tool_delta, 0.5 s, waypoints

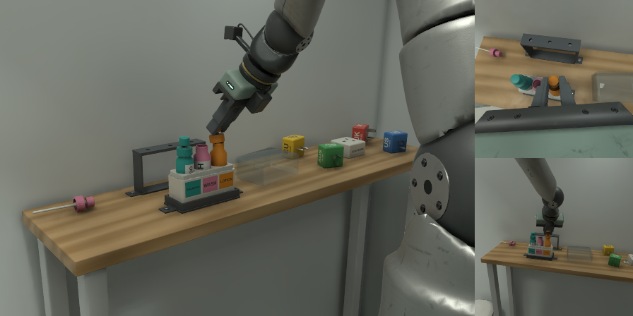R -33 203 915, -52 78 35, 59 3 81, 17. Camera 343, 0 28 96, 100 -1 0

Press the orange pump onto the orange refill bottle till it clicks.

R494500499500500500492
